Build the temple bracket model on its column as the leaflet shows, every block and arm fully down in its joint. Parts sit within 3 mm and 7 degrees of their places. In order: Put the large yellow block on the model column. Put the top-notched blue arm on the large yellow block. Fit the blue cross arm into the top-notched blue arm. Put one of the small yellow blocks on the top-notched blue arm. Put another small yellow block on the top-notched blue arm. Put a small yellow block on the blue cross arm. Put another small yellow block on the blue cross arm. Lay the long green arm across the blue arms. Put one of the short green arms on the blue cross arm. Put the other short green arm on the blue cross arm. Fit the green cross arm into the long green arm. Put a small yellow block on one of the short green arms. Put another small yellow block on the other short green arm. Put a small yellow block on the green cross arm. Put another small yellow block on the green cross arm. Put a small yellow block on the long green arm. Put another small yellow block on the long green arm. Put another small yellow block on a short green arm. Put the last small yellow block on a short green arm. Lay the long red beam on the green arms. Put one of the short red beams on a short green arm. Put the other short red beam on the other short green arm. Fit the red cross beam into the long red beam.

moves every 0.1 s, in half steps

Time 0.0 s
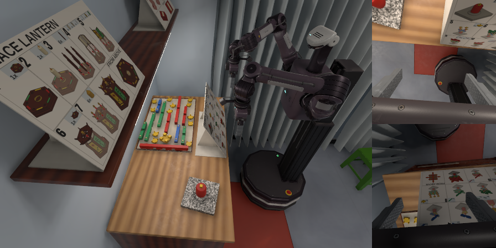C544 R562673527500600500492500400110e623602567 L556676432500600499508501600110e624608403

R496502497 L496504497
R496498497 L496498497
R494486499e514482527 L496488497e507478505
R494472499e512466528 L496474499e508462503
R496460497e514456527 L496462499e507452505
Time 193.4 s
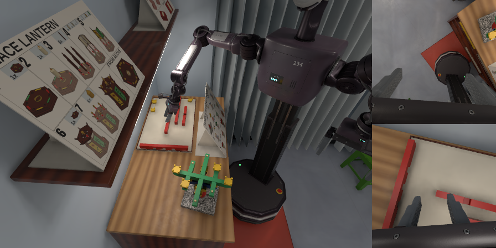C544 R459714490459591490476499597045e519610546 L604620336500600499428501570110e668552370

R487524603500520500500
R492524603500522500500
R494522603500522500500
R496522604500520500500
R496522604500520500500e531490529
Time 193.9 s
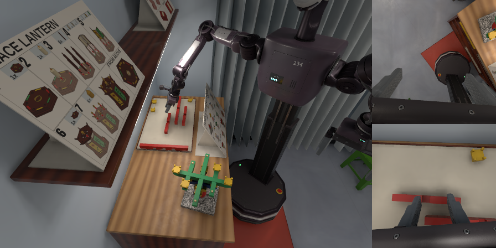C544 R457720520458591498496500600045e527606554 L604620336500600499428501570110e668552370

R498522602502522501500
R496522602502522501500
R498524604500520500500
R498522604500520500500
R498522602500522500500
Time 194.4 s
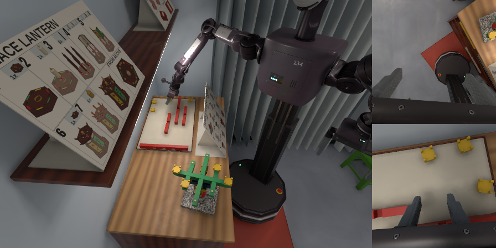C544 R456726550459591507516500599045e531604558 L604620336500600499428501570110e668552370

R498520602500522500500
R499520601500520500500
R498520590502518501500
R498520577502516501500
R499518554499512502500
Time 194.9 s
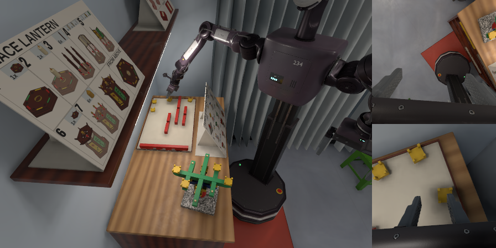C544 R455732577461591514533500594045e527606555 L604620336500600499428501570110e668552370

R501514534
R502512520
R503512509
R504508501
R504506495
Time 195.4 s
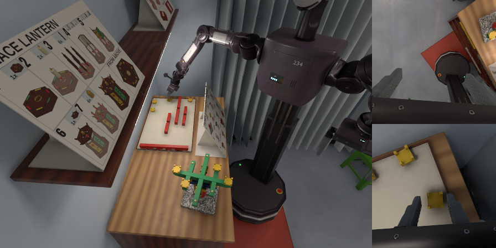C544 R455736581460591514534500594045e524609552 L604620336500600499428501570110e668552370

R503502497502502501500
hold
hold
R502504492
R502514492
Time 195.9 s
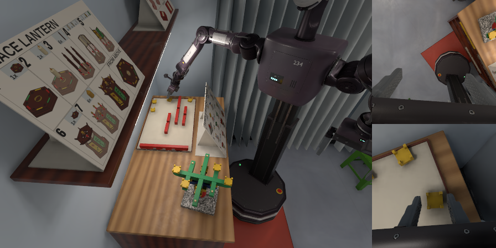C544 R455737581460591515535500594045e523610551 L604620336500600499428501570110e668552370

R502524494
R504528495
R502526494e481544473
R504524495500502500460e488542477
R507518498500502500460e493538483
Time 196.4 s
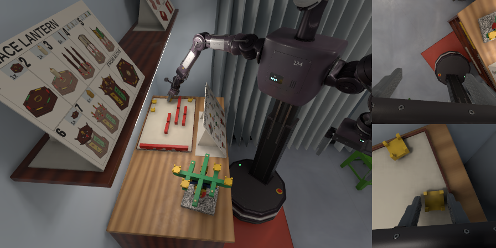C544 R456745581461591515535500594045e519617545 L604620336500600499428501570110e668552370

R502508494500500500460
R501502496500500500460
R500498494500500500490
R499498496502500501490
R499498496502500501490
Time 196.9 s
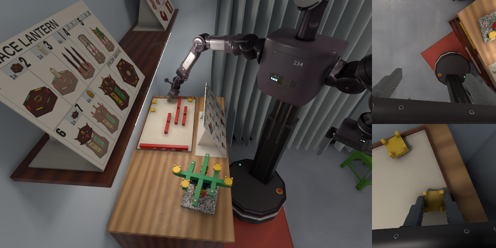C544 R456746581461591515535500594034e518619545 L604620336500600499428501570110e668552370

hold
hold
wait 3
R501482496
R501462496
R501436496500500500500
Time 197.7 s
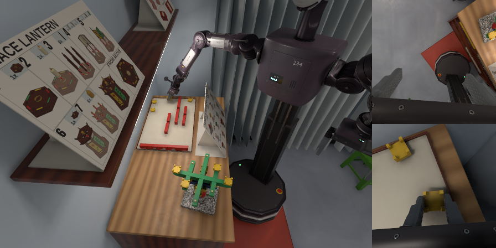C544 R455741581461591515534499594034e520615547 L603620336500600499428501570110e668552370

R502424488500498500500
R505436451500490500500
R508458412500482500500
R506474392500480500500e509478505
R505478388500480500500
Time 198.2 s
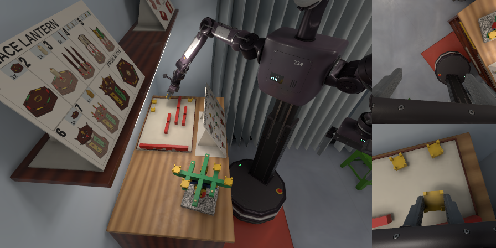C544 R457727562459591509521500598034e528602556 L604620336500600499428501570110e668552370

R507480389501478498500
R506480391498478499500
R508480391498480499500
R508478391500480500500
R509480389500478500500
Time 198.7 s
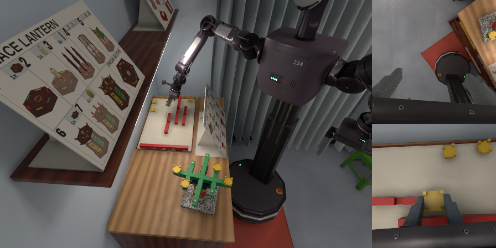C544 R459720533458591501500500600034e529599556 L604620336500600499428501570110e668552370

R509480389500478500500
R511480390501478498500
R513480390501478498500
R514480391500480500500
R516480392498480499500
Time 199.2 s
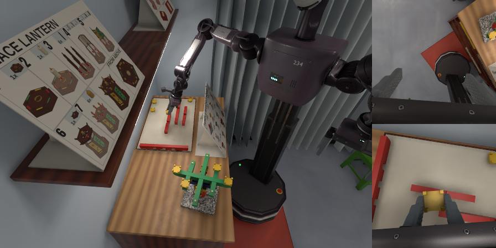C544 R462714503459591492480500598034e525603553 L604620336500600499428501570110e668552370

R516480392498478499500
R516480392500478500500
R516480392500480500500
R516480392501480498500
R518482392501478498500
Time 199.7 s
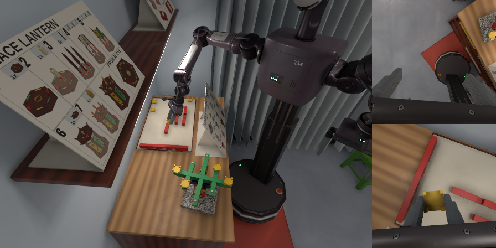C544 R467708473462591483460500591034e518610545 L604620336500600499428501570110e668552370

R520480393500478500500
R522480394500480500500
R522480394500480500500
R524480394502478501500e478510459
R525480392500478500500
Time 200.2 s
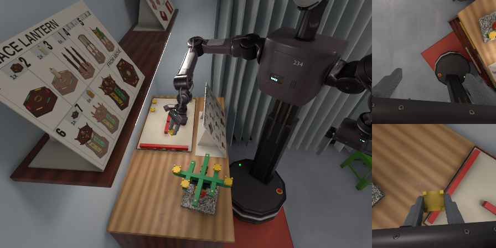C544 R473701444466591476441500581034e509619530 L604620336500600499428501570110e668552370

R525480392500480500500
R526482395501480498500
R524480394500478500500
R526482395500478500500
R528482395500480500500
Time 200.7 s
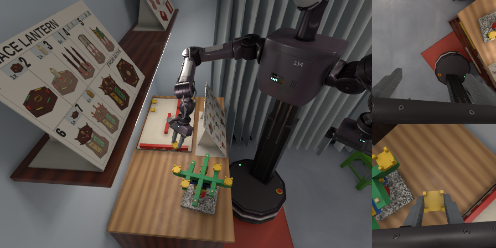C544 R481696416472591469426500567034e503623508 L604620336500600499428501570110e668552370

R528484394500478500500
R530488394500478500500e496492440
R530492394500480500500
R532494395500480500500
R534496395500478500500
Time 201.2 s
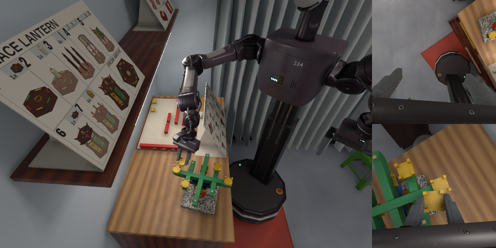C544 R490692387479591465414500550034e504624483 L604620336500600499428501570110e668552370

R534496395498478499500
R534496395497480501500
R535496394499478502500
R532500395500478500500
R529508404500482500500
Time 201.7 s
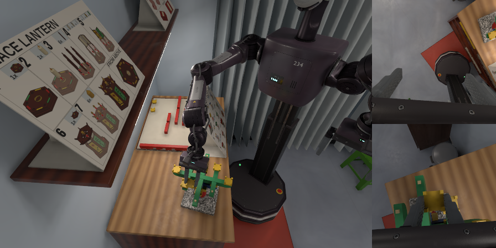C544 R499691359487591461405500531034e514622458 L604620336500600499428501570110e669552370

R522516419500486500500
R513524441498492499500
R505530464
R500530481500500500500
R497524489
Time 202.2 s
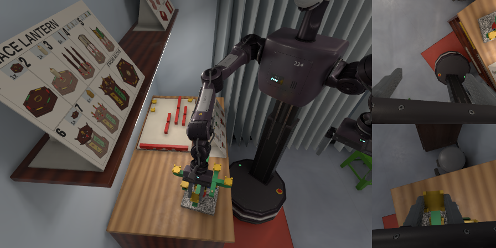C544 R503696349489591460403500526034e524622445 L604620336500600499428501570110e668552370

R497518491
R499514491
R499510491
hold
hold
hold
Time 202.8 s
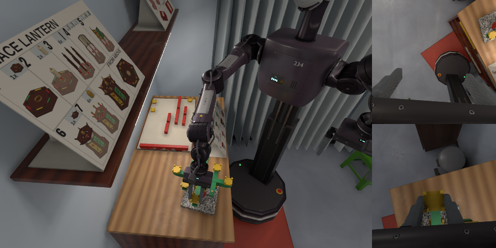C544 R503698348489591460403500526034e525623444 L604620336500600499428501570110e668552370

R498510493
R498516493
R498518493
R498516493
R498514493
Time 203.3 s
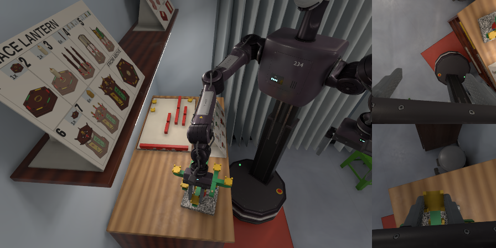C544 R503701349489591460403500526034e526624444 L604620336500600499428501570110e668552370

R497512491
R497510491
hold
hold
R496506492500500500517
hold
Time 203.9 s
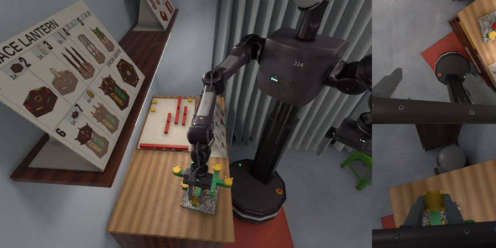C544 R503701349489591459403500526034e526625444 L604620336500600499428501570110e668552370

R498504493
hold
hold
hold
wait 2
R499490491
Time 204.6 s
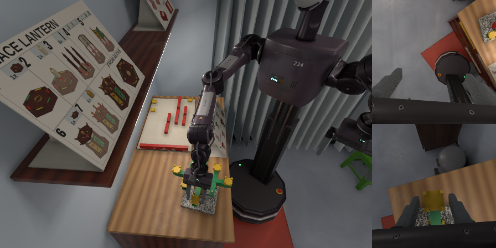C544 R503701349489591459403500526051e526625444 L604620336500600499428501570110e668552370

R497474495
R493468508501504498500
R489472526499508497500
R480484556499514496500
R471498583500518494500
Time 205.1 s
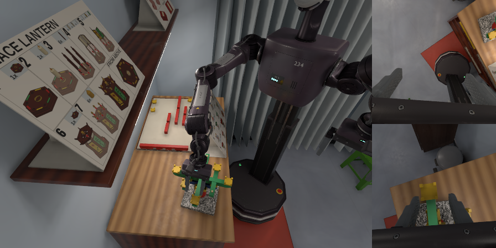C544 R501693356488591459405502532051e516623454 L604620335500600499428501570110e668552370

R466508596500520494500
R466510598500522494500
R468510597500522494500
R470510598500520494497
R472514598502520494500
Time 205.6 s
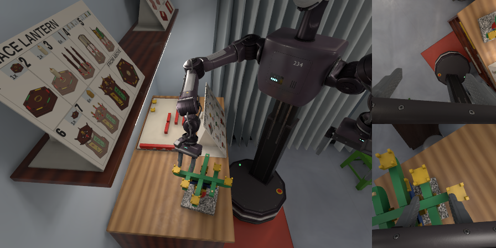C544 R492694385485591461414508551051e505626482 L604620336500600499428501570110e669552370

R472514598502522494500
R474518599502522492500
R478522600501520492500
R482524601500520494500
R486524603502520494500
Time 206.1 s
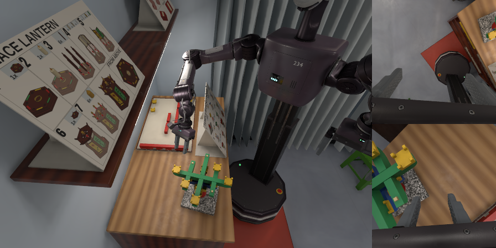C544 R485699415483592465427512567048e504626508 L604620336500600499428501570110e668552370

R486524601502522492500
R487526599502522492500
R489526599502520492500
R488526601502520492500
R487524603502522492500
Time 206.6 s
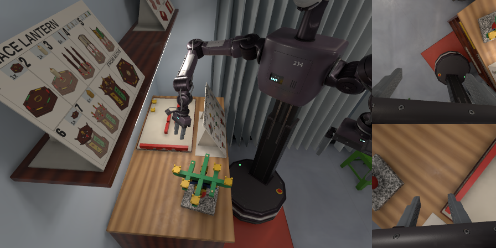C544 R482705444482594470443515581048e509620530 L604620336500600499428501570110e668552370

R489524604504522493500
R494526603504520493500
R496526602502520492500
R501524601502520492500
R503524602504520493500
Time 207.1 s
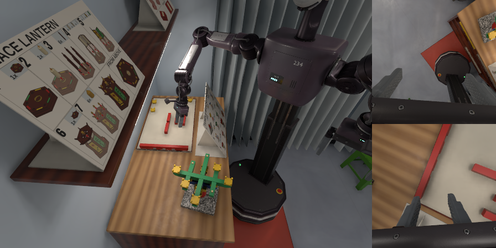C544 R480711474483596476462516591048e519610547 L604620336500600499428501570110e668552370

R504524602504522493500
R504524602504522493500e545452542
R508524604504520493500e543458535
R508524604504520493500
R508524604504520493500
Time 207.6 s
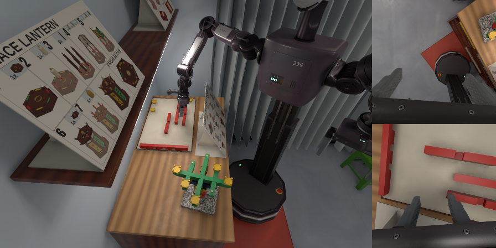C544 R482717504486597483482515597048e528599555 L604620336500600499428501570110e668552370

R511524602505520491497
R515524604507520492500
R517524602506520494500
R522524602504520493500e518486510
R523524602505522491500e514492509
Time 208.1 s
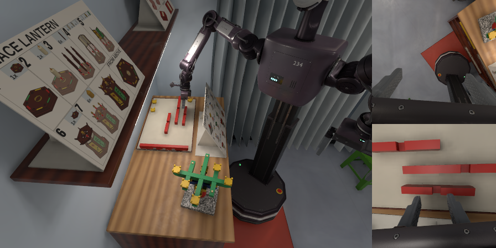C544 R486723534490599490502511599045e533593558 L604620336500600499428501570110e668552370

R524522600507522492500
R526522601507520492500
R527522599507518492500
R527522597507518492500
R524522588506518494500
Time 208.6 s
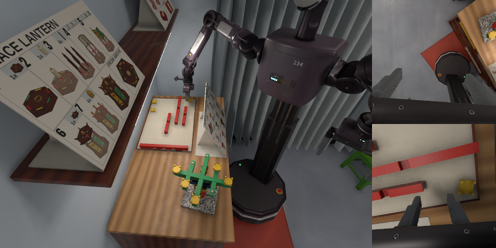C544 R494730563497600497522504597045e533593558 L604620336500600499428501570110e668552370

R520522574506516494500
R516520554506510496500
R510518535503506499500
R506514519
R504512508
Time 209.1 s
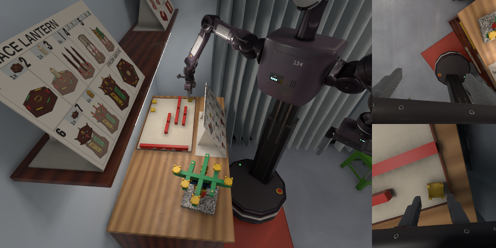C544 R497735578500600500531500595045e531597557 L604620336500600499428501570110e668552370

R502512501
R501510496
hold
hold
hold
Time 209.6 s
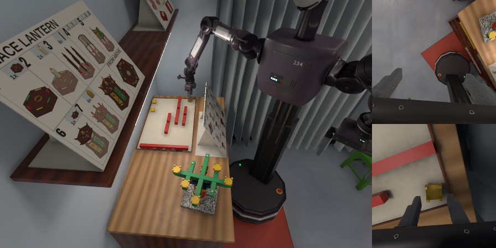C544 R498737579500600500531500595045e530599556 L604620336500600499428501570110e668552370

R501508496
R501518496
R502526494
R500530494
R500530494
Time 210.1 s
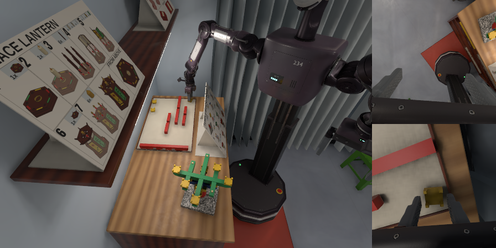C544 R498743578500600500531500595045e527603554 L604620336500600499428501570110e668552370

R499528496502502501460
R501520496502502501460
R502510494502500501460
R501502496
R501500496500500500490
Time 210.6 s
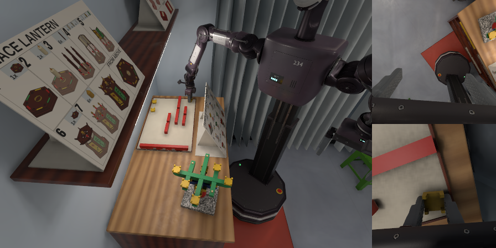C544 R498747578500600501531499595034e524608552 L604620336500600499428501570110e668552370

R501500496500500500490
R501500496500502500490
hold
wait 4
R501484496
R501464496
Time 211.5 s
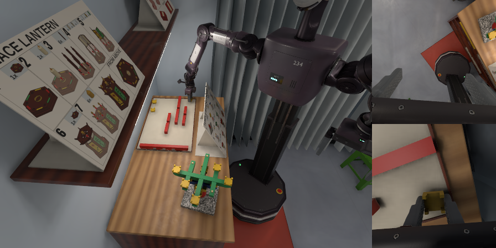C544 R497745579500600500531500595034e525607553 L603620336500600499428501570110e668552370

R501440496
R500424487500500500500
R490436453
R479460415
R470476398
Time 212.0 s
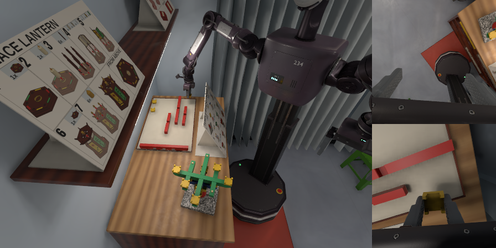C544 R494729567500600500531500595033e532593557 L604620336500600499428501570110e668552370

R469482395
R471482396
R471480396500498500500
R473480396 L501502496
R473480396
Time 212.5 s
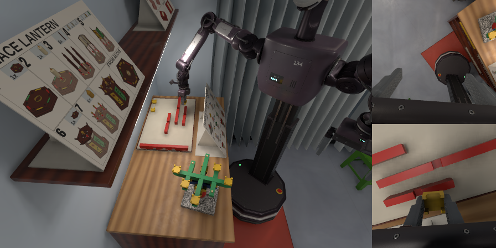C544 R486723539499600500530500595033e530595556 L604620336500600499428501570110e668552370

R473480396
R470482398
R470482398
R473482396501498498500
R477480396
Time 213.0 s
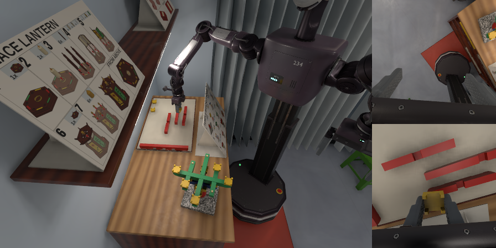C544 R478717511500600500529500596033e522605550 L604620336500600499428501570110e668552370

R483480396
R486482394
R488482395
R490482394
R492482394
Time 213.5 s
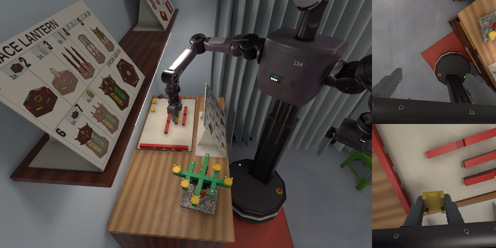C544 R475711482500600500529500596033e513617537 L604620336500600499428501570110e668552370

R495482393500498500500e474518450
R495480393
R499480394e477504442
R507482395e477490440
R516480394e479476441
